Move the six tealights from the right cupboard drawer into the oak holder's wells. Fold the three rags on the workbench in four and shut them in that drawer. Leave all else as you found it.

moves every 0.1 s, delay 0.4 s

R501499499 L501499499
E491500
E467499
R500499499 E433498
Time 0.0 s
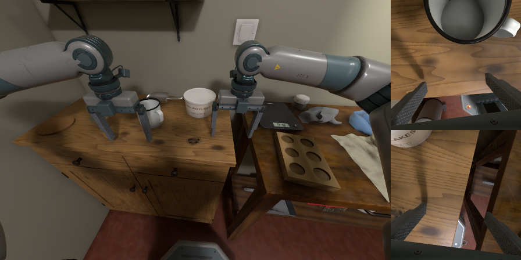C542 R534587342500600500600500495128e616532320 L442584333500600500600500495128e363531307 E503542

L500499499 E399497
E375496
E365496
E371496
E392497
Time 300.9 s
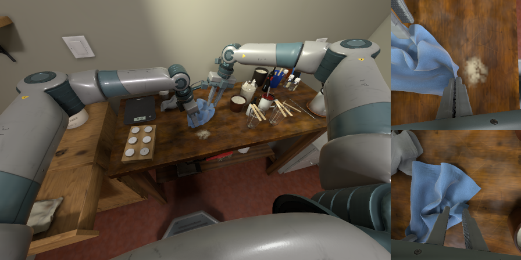C550 R522620394476597495595524519028e605540346 L501622362523597508539498408002e408550322 E486550

R503507496501502500500
R506503493501503500500
R509501491500504500500
R511501491500504500500
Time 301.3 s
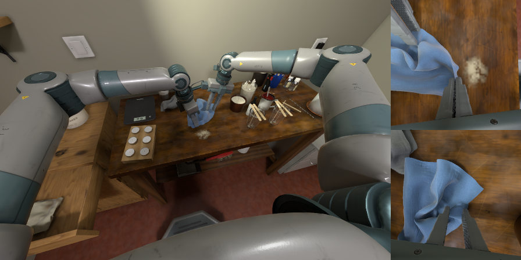C550 R521627393476597495595524519025e604544346 L501622362523597508539498408002e408550322 E486550

R511501491500504500503
R511501491500505500503
R511501491499505500497
R511501491499505500500
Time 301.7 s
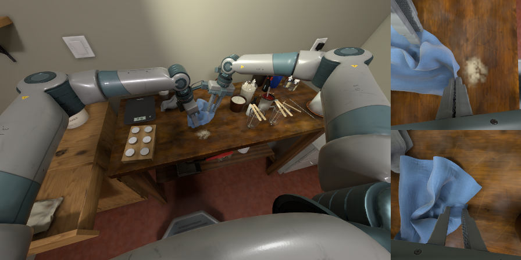C550 R523628392476597496596524517024e606544345 L501622362523597508539498408002e408550322 E486550

R508501493
hold
hold
hold
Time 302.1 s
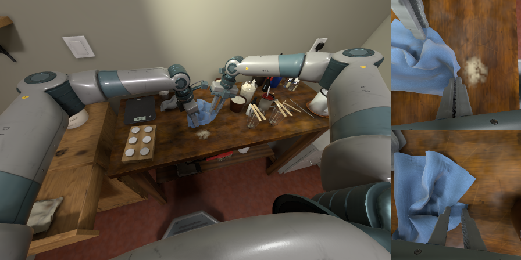C550 R526628390476597498596524511024e611544343 L501622362523597508539498408002e408550322 E486550

R500501498500500500503
hold
hold
hold
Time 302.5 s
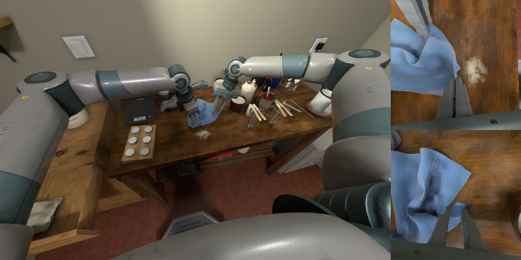C550 R528628389475597498596525509024e613544342 L501622362523597508539498408002e408550322 E486550

hold
hold
L500500500
hold
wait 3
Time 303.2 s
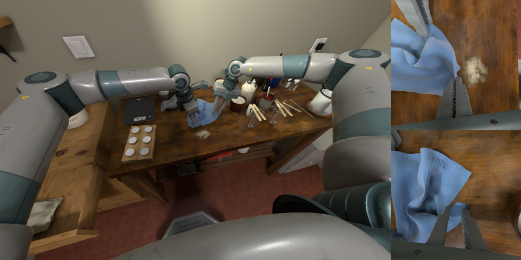C550 R528628389475597498596525509027e613544342 L501622362523597508539498408002e408550322 E486550

R501503498500502493500
R502505497500503486500
R503506496501505480500e465485518
R503506497501505479500e462484518
R503504497501504485500
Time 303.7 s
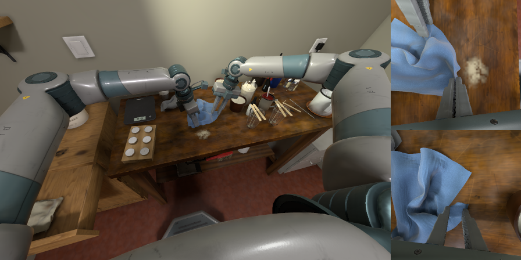C550 R528628389475597498596525509027e613544342 L501623362523597508539498408002e408551322 E486550

R502503498500502492495
R502501498500501497500
hold
hold
